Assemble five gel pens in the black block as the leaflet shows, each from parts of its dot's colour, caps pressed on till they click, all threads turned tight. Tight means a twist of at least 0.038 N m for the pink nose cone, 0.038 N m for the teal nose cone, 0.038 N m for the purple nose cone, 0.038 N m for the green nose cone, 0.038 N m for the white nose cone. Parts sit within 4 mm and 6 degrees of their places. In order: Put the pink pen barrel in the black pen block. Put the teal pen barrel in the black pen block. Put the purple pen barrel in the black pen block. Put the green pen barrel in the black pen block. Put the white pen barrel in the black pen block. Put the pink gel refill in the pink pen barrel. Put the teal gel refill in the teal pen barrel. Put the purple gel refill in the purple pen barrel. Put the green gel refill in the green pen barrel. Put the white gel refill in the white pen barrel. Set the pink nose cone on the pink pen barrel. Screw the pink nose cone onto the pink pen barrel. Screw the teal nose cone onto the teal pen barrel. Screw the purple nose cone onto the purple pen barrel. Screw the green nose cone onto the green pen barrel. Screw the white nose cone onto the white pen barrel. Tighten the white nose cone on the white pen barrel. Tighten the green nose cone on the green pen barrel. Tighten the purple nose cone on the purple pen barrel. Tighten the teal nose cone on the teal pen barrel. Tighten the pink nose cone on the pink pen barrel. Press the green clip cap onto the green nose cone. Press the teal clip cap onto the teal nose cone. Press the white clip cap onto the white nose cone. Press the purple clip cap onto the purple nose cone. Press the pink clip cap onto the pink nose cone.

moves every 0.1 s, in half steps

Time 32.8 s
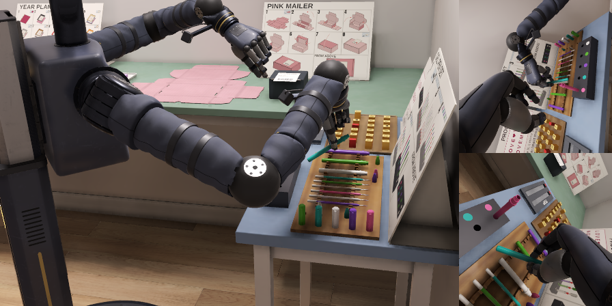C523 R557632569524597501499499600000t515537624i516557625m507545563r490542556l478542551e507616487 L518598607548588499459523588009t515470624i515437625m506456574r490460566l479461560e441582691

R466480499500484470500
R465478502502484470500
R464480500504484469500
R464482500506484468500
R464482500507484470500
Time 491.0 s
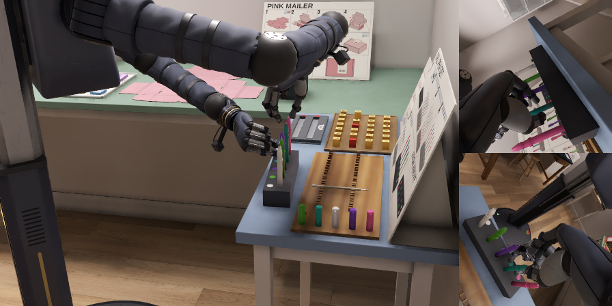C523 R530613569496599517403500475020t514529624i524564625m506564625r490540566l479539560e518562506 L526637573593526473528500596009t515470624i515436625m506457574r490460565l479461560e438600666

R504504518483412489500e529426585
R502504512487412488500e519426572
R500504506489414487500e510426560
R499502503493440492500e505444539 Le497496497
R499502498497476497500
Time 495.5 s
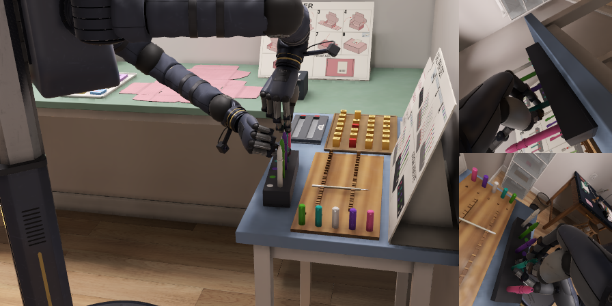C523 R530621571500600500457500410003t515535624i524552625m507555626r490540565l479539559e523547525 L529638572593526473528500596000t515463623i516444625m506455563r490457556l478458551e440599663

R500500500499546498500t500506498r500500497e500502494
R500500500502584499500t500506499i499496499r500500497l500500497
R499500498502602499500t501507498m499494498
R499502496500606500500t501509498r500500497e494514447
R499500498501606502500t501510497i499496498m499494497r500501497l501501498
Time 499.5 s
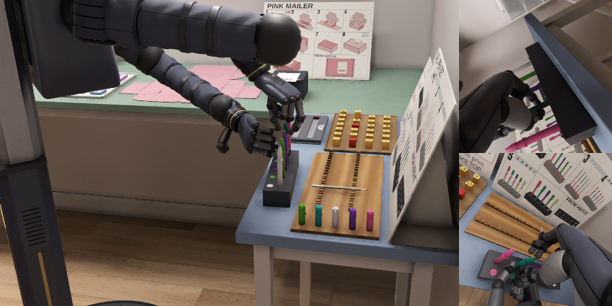C523 R530622572500600500593500463020t515529624i524565625m506564626r490541564l478540557e519556505 L529638572593526473528500596000t516463623i517444625m506455563r490457556l478458551e440600663

R499500496500400500500r500500502
R497498497500394500500l500500502
R497498499500394500500e455474406
R499500498502394499500
R499500498502404499500l501499501e460472433 Lt504481493
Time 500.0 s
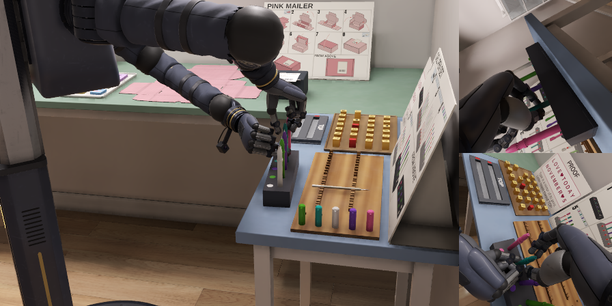C523 R529622571500600499582500557020t515529624i524564625m506564626r490541566l478540559e509549482 L529638572593526473528499596000t516463623i517444625m506455563r490457556l478458551e440599663

R499500498501416502500
R502498499501424502500e485470480 Le500502500
R502498499503434501500
R502498499502444499500
R502498499502448499500
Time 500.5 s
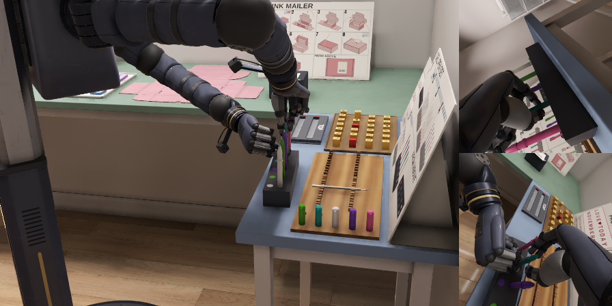C523 R529622571500600499532501595020t515529624i524564625m506564626r490541566l479539560e506541477 L529638572593526473528500596000t516463624i517444625m506455563r490457556l478458551e440600663

R503500501500448500500
R503500501500446500500e506514506
R500500500500444500500
R499500498501442502500
R500498500500434500500
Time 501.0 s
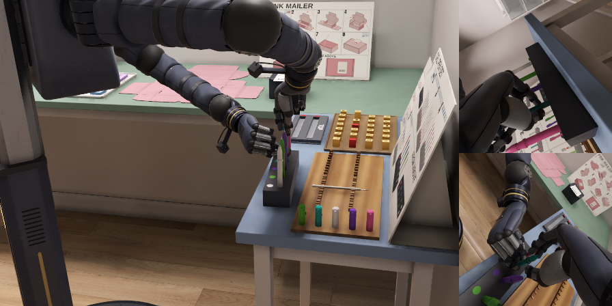C523 R530622570500600499485501599020t515529624i524564625m506564626r490541566l479539560e508544480 L529638572593526473528499596000t516463624i517444625m506455563r490457556l478458551e440600663

R499500503500416500500e528516545
R501500502500404500500
R501500502500398500500e540508577
R501502502500394500500
R501500502498394501500
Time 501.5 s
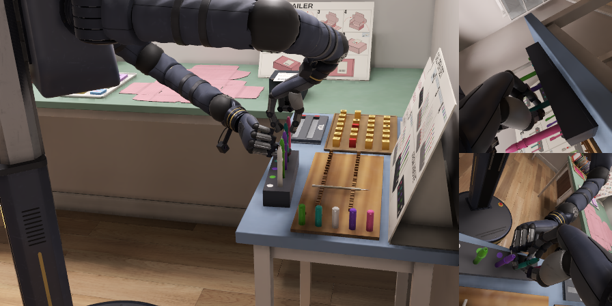C523 R530622571500600501409500541020t515529624i524564625m506564626r490541566l479539560e517548497 L529638572593526473528499596000t516464624i517444625m506455563r490457556l478458551e440600663

R500502500498394501500e527500590
R501500502497394499500 Le506496504
R501500502497394497500
R502500499497394499500e510488571
R501500497497394499500
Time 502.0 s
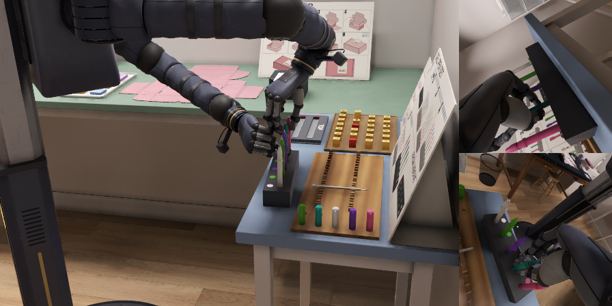C523 R530622571499600501416500445020t515529624i524564625m506564626r490541566l479539560e522547519 L529638572593526473528500596000t516463624i517444625m506455563r490457556l478458551e440599663

R500500500499394498500
R500500500499406498500e502484531
R502500499499446496500
R502500499
hold
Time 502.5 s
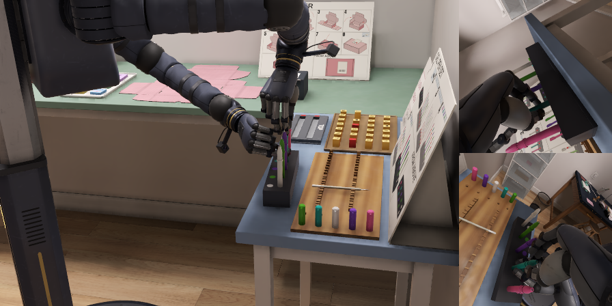C523 R530622571500600500456500410020t515529624i524564625m506564626r490541566l479539560e523544526 L529638572593526473528500596000t516463624i517444625m506455563r490457556l478458551e440599663

hold
R499498504498500501500
R499498509t500504500i500496500m500495500
Rt500505500i500495500m500494500
Ri500495500m500494500
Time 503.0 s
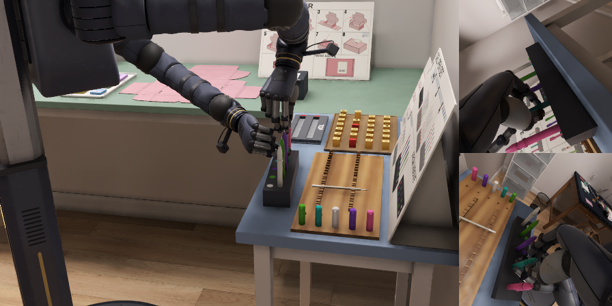C523 R530622572500600499456499410012t515533624i524561626m506560626r490541566l479539560e523544527 L529638572593526473528500596000t516463624i517444625m506455563r490457556l478458551e440599663

Rt500504500i500494500m500494500
Rt500504500i500495500m500494500
Rt500504500i500494500m500494500
Ri500494500m500495499
Rt500503499i500498499m500498498
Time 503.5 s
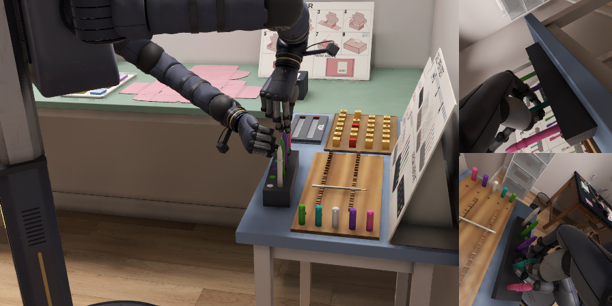C523 R530622572500600499456499410003t515535625i524554626m506553626r490541566l479539560e523544527 L529638572593526473528500596000t516464624i517444625m506455563r490457556l478458551e440599663

Rt500508497i499498498m500497497r500500498l500501498
Rt501513495i498497497m499495497r500500497l501500497
R500500500500508500500t501509497i499497498m500496498l501500497
R500498500500544500500t500507498r500500497l501500497
R500498500502584499500t500506498r500500497e499512473 Le501500502
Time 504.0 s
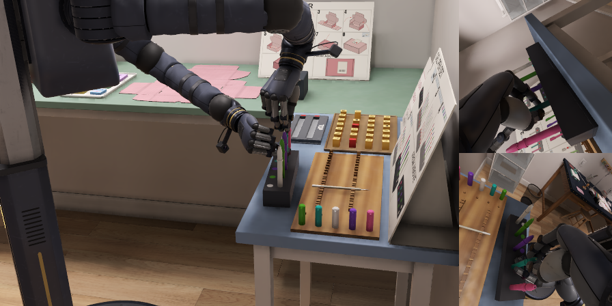C523 R530621572500600499437500423002t515537624i524555625m507554625r490540562l479539556e523545526 L529638572593526473528500596000t516463624i517444625m506455563r490457556l478458551e440599663

R499500498502602499500t500507498i499496499l500500498
R499500498500606500500t501509497m499495498r500500497l500500498e497514448
R499500498500606500500t501510497i499496499l500500498
R500498500502606499500t502511496m499494497r500501497l500501498e489506425
R499498498502606499500l500501498
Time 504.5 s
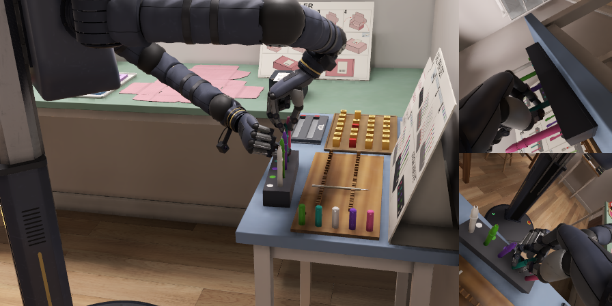C523 R530622572501600499400501502001t515537624i524554625m506554625r490540559l479540553e521548511 L529638572593526473528500596000t516463624i517444625m506455563r490457556l478458551e441599664

R499500496502606499500e475494409
R497500499502606499500t501510497i499495498r499501498l500501499
R498500501502606499500
R497500499502606499500e460488416
R497500499502602499500r500502499l500501499 Lt504480492
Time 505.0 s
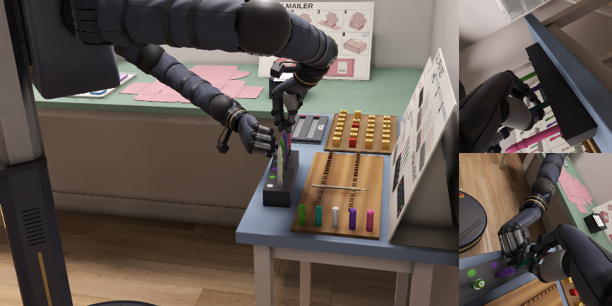C523 R530622572500600499457501590001t515537624i524554625m506553625r490542556l478541551e513546488 L529638572593526473528500596000t516463624i517444625m506455563r490457556l478458551e441599663

R498498501502586499500e471470453 Le500500500
R496498501502568499500
R496500501502558499500
R496500501500556500500
R498500501500554500500e492494488
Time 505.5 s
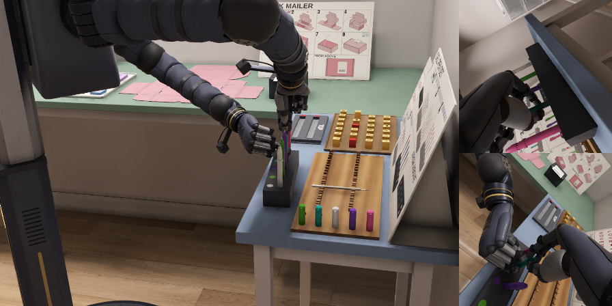C523 R530622572500600499517501598001t515537624i524554625m506553625r490543556l478542551e507540479 L529638572593526473528500596000t515463624i517444625m506455563r490457556l478458551e441599663

R498500501500552500500
R498500501500552500500
R498500501500558500500
R498500501500566500500
R501500502499574498500
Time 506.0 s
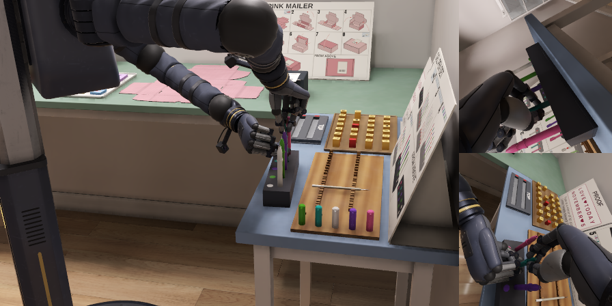C523 R529622572499600500567501574001t515537624i524554625m506554625r490543556l478542551e506544478 L529638572593526473528500596000t515463624i517444625m506455563r490457556l478458551e441599663

R501500502499584498500e526522538
R501500502500596500500
R501500502500604500500e546520584
R499500503498606501500
R499500503498606501500e540526603
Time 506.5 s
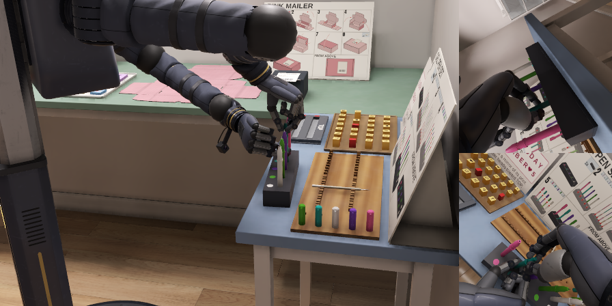C523 R530622572500600501600500500001t515537624i524554625m506554625r490543556l478542551e516550495 L529638572593526473528499596000t515463624i517444625m506455563r490457556l478458551e441599663

R501500502498606501500
R498500501496582501500t501505498i499498499m500497499
R496500501496540501500t501500500i500500501m500499500
Rt500498500i500501500m500502500
R499500498t500497500i500502500m500503500
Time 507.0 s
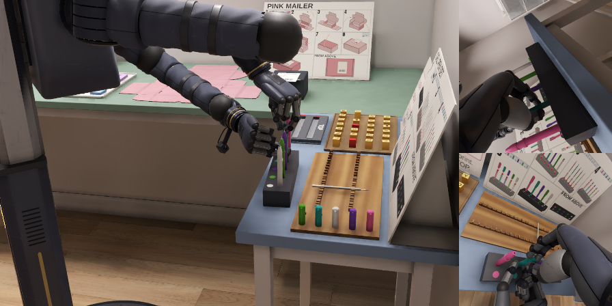C523 R530622572500600500584500446004t515536624i524555625m506555626r490543556l478542551e520556509 L529638572593526473528500596000t516464624i516444625m506455563r490457556l478458551e441599663

R499500498t500496500i500504500m500504500e501492504
Rt500494500i501509500m500509500r500499502l500499501
Ri500507500r500496504l501497503
Rr500499505l500499504
Ri499502500r500499503l501499503
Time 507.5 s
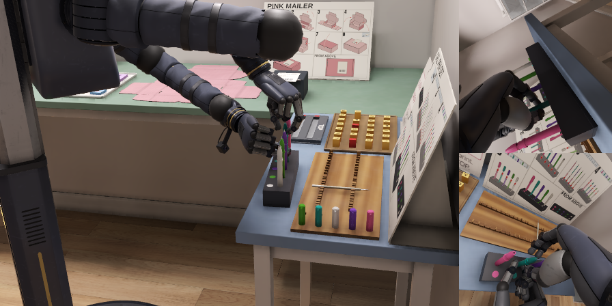C523 R530622572500600500584500446019t515530624i524563625m506564625r490541559l478540553e520555509 L529638572593526473528500596000t515463624i516444625m506455563r490457556l478458551e441599663

Rr500500506l501499506
R500500500500476500500
R500500500500434500500r500499505
R499500498500404500500r500500502e477472417
R499500496500396500500
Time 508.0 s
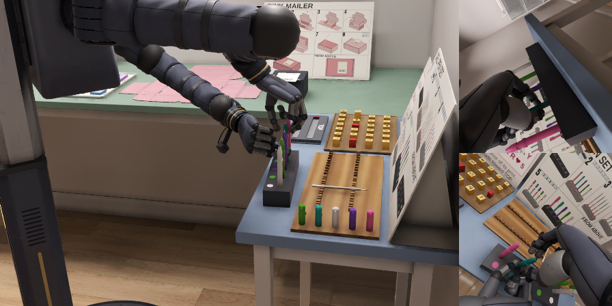C523 R530622572500600499600500496020t515529624i524564625m506565626r490540566l479539559e518551500 L529638572593526473528500596000t516463624i516444625m506455563r490457556l478458551e441599663

R497498497502394499500
R497498499503394501500e451478409
R499498498501400502500
R500498500502412499500e470468455 Le500500500
R500500500502422499500
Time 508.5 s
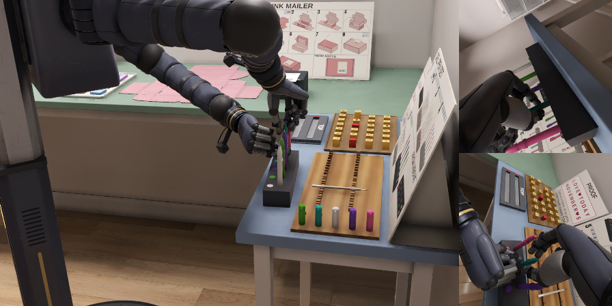C523 R529622572500600499564501577020t515529624i524564625m506565626r490540566l479539559e508544479 L529638572593526473528500596000t515463624i516444625m506455563r490457556l478458551e441599663

R502498499503432501500
R502498499503444501500
R502498499502450499500
R502500499500452500500
R503500501500450500500e508502510
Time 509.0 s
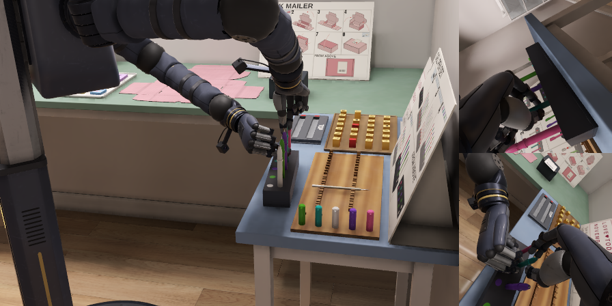C523 R530622572500600499518501598020t515529624i524564625m506565626r490540566l479539559e507538479 L529638572593526473528500596000t515463624i516444625m506455563r490457556l478458551e441599663

R503500501500446500500
R499500498500444500500
R499500498501442502500
R500500500501426502500
R499500503500406500500
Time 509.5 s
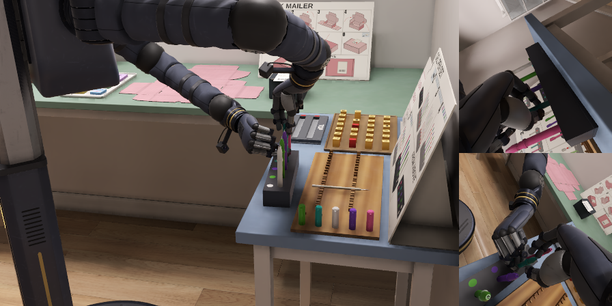C523 R530622571500600499457500590020t515529624i524564625m506565626r490540566l479539559e511544484 L529638572593526473528499596000t515463624i516444625m506455563r490457556l478458551e440599663

R499500504500396500500e538516574 Le501500502
R501500502500394500500
R503498501500394500500e536504591
R500500500500394500500
R500500500497394499500e522496588
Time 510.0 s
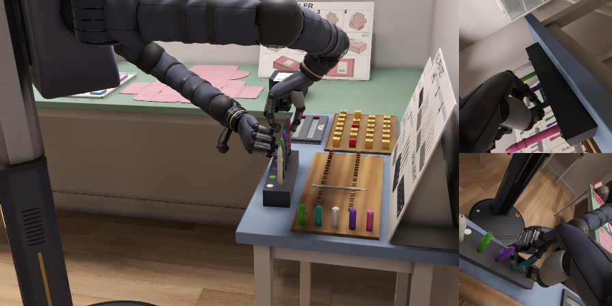C523 R530622572500600501401499512020t515529624i524564625m506565626r490540566l479539559e520548506 L529638572593526473528499596000t515463624i516444625m506455563r490457556l478458551e441599663

R501500502497394499500
R501500502497394499500e512492576
R500500500497394499500
R502500499499394498500e505484551
R502500499499396498500
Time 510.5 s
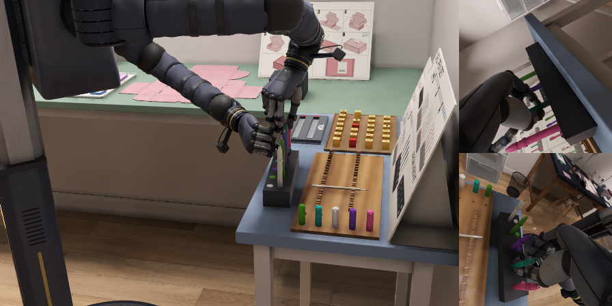C523 R530622572499600501437500423020t515529624i524564625m506565625r490540566l479539559e523545524 L529638572593526473528500596000t516463624i516444625m506455563r490457556l478458551e441599664

R500500500499426498500
R500500500499468498500
hold
hold
hold
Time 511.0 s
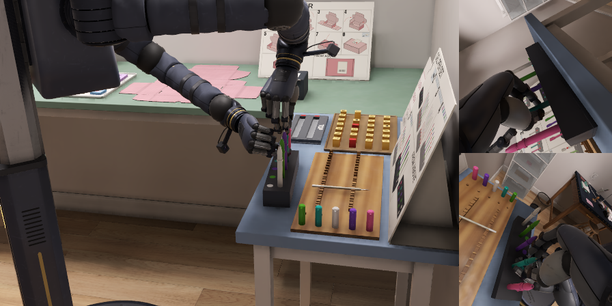C523 R530622572500600500457500410020t515529624i524564625m506565625r490540566l479539559e523544527 L529638572593526473528500596000t516463624i516444625m506455563r490457556l478458551e441599663

R499500498t500503500i500496500m500496500
Rt500504500i500495500m500495500
Rt500504500i500495500m500495500
Rt500504500i500495500m500495500
Rt500503500i500495500m500495500
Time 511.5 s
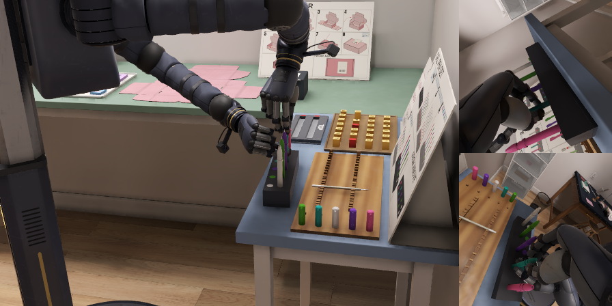C523 R530622572500600500457500410009t515534624i524558626m506558626r490540566l479539559e523544527 L529638572593526473528500596000t516463624i516444625m506455563r490457556l478458551e441599663

Rt500503500i500495500m500494500
Rt500504500i500494500m500494500
Rt500501500i500496500m500497500
Rt500504499i499498499m500498499
Rt501509497i499498498m500497497r500500497l500501498
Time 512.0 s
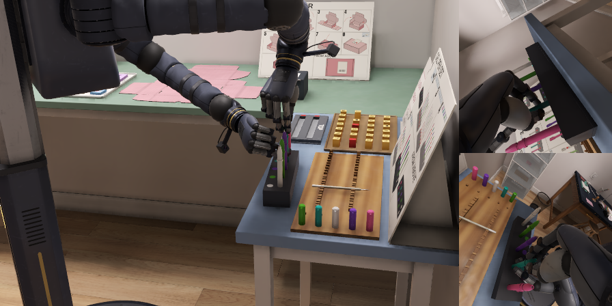C523 R530622572500600500456500410003t515535625i524553626m506554626r490540566l479539559e523544527 L529638572593526473528500596000t516463624i516444625m506455563r490457556l478458551e441599663

R498500501499508498500t501510496i499498498l501500497
R500500500499544498500t501507498r500500497l501500497e502506493
R500500500500584500500t500507498i499496499m499495498r500500497l501500497
R501500497500602500500t500507498i499495499r500500497e499512460
R501500497500606500500t501509498m499494498r500500497l500500498
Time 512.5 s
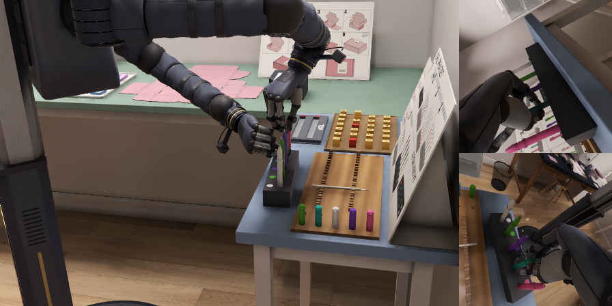C523 R530622572501600499412500453002t515537624i524553625m506554625r490540561l479539555e522546522 L529638572593526473528499596000t515463624i516444625m506455563r490457556l478458551e441599663

R500498500502606499500t501510497i499495498r500500497l500500498e492506433
R499498498502606499500t502511496l500500498
R497500497502606499500m500494497r500501497l500501498e484500417
R497502499502606499500
R500498500502606499500t501510497l500501499
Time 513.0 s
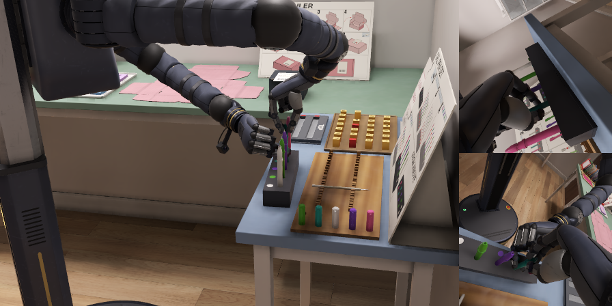C523 R530622572501600499409501541001t515537624i524553625m506554625r490541557l479540552e519547502 L529638572593526473528499596000t515463624i516444625m506455563r490457556l478458551e441599664

R499498498502604499500e465488412
R497500499502604499500r499501499l500501499
R496500499501602497500
R496500499501584497500e470474451 Le499500498
R498498501502564499500r500502499l500501500
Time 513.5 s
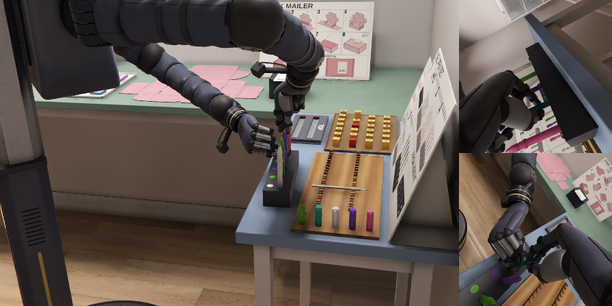C523 R530622571500600499485501599001t515537624i524553625m506553625r490542556l478541551e510543482 L529638572593526473528499596000t515463624i517444625m506455563r490457556l478458551e441599663

R499500503502556499500e488470485
R498500501502554499500t501509498i499496499m500495498e488480485
R498498501500552500500t500507498i499497499m500496498e491492486
R496500499500550500500
R498500501500550500500
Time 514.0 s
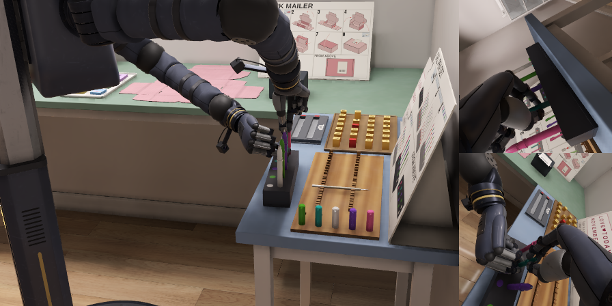C523 R529622571500600499533501594001t515537624i524553625m507554625r490543556l478542551e507539479 L529638572593526473528500596000t515463624i517444625m506455563r490457556l478458551e441599663

R501500502500552500500t501509497
R501500502499560498500i499496498m499494497
R500500500499570498500t502511496i499495498
R501500502502578499500m499493497
R501500502500590500500e534520554
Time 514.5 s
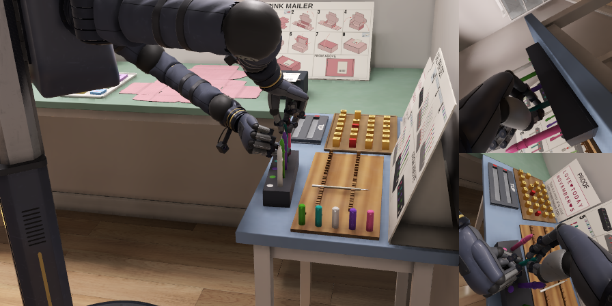C523 R530622572500600500578500562001t515538624i524553625m506554625r490543556l478542551e508546480 L529638572593526473528499596000t515463624i517444625m506455563r490457556l478458551e441599663

R501500502500602500500
R501500504499606498500e547522594
R499500503497606499500
R499500503498606501500e535522602
R498500501498596501500t500507498i499496499m500496498
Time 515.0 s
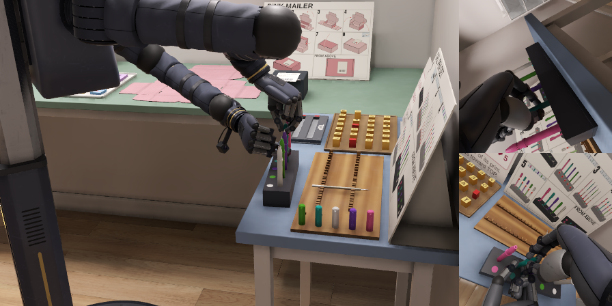C523 R530622572501600501592500460000t516538624i524553625m506553625r490543556l478542551e519552503 L529638572593526473528500596000t515463624i516444625m506455563r490457556l478458551e441599663

R498500501496558501500t500502500i500499500m500499500
Rt500499500i500501500m500501500
Rt500498500i500503500m500502500
R499500498500500500500t500497499i500504499m500503499
Rt500496500i500505500m500505500
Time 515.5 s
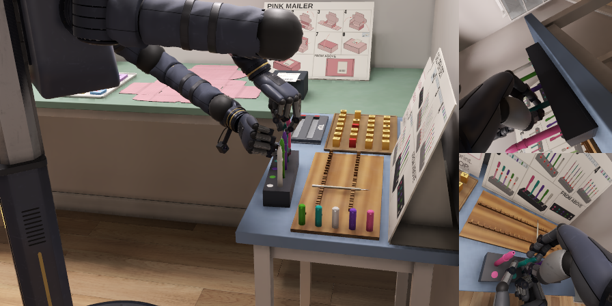C523 R530622572500600500584500446006t516535624i525556625m506556625r490543556l478542551e520554509 L529638572593526473528499596000t515463624i517444625m506455563r490457556l478458551e441599663

Rt500493500i500509500m500509500r500499502l500500503
Rt500496500r500498506l501498505
Rt500497500i499504500r500498504l501498506
Ri499501500r500498506l500499503
R500498500500490500500r500499505l500500502
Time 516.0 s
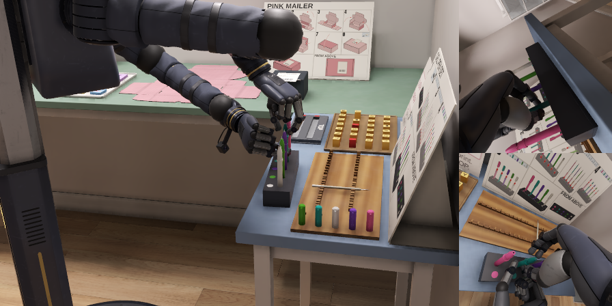C523 R530622572500600500585500447020t516529624i524564625m506565625r490540562l478540557e520554509 L529638572593526473528500596000t515463624i517444625m506455563r490457556l478458551e441599663

R500500500500452500500r500499505l500500502
R500500500500414500500r500500502e483472432
R497500497500396500500r500500501
R497498497500392500500m501500500
R499498498500394500500l501499501e455478406
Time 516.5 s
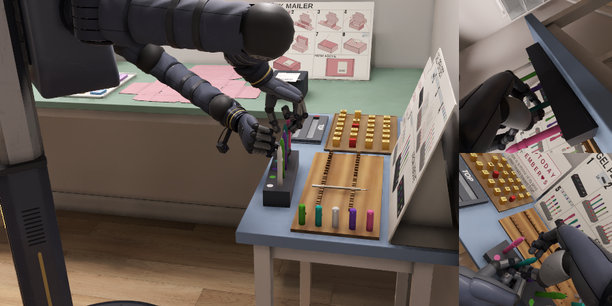C523 R530622572500600499596500527020t516529624i524564625m506565625r490540566l478540559e514549491 L529638572593526473528499596000t515463624i517444625m506455563r490457556l478458551e441599663

R500500500501396502500
R498500501503406501500e463472443 Le500502500
R499498498503416501500
R499498498503426501500e488466485 Le500500500
R500498500502440499500
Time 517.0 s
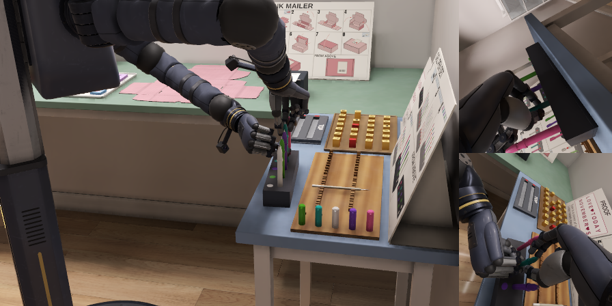C523 R529622571500600499547501588020t516529624i524564625m507565625r490540566l479539559e507541478 L529638572593526473528500596000t515463624i517444625m506455563r490457556l478458551e441599663

R503498501502450499500
R502500499500452500500
R502500499500454500500e505502507
R502500499500450500500e501532497
R500500500500444500500
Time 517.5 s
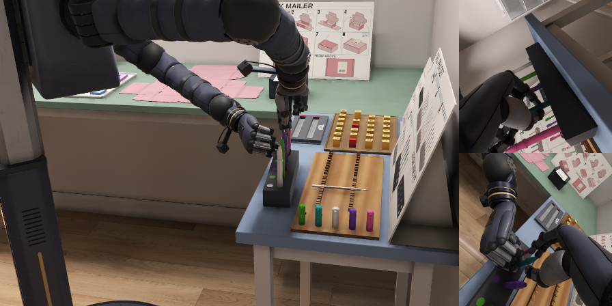C523 R530622571501600499502501600020t516529624i524564625m507565625r490540566l479539559e508540480 L529638572593526473528500596000t515463624i517444625m506455563r490457556l478458551e441599663

R500500500501442502500
R500500500501436502500
R499500503500418500500
R499500503500402500500e537516565
R501500502500394500500
